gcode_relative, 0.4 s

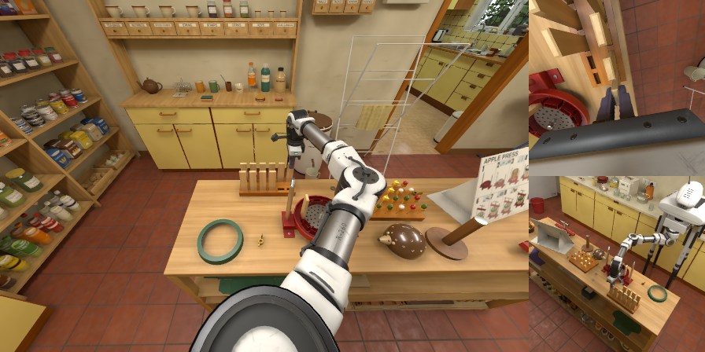R 877 -124 136, 0 1 -100, 100 1 0, 9. Base. Head 0 44. Camera 252 0 667, 72 0 -69, 0 -100 0

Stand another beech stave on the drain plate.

G91 G1 X0.0 Y0.0 Z16.9 A0.0 B0.0 C0.0 S0.3
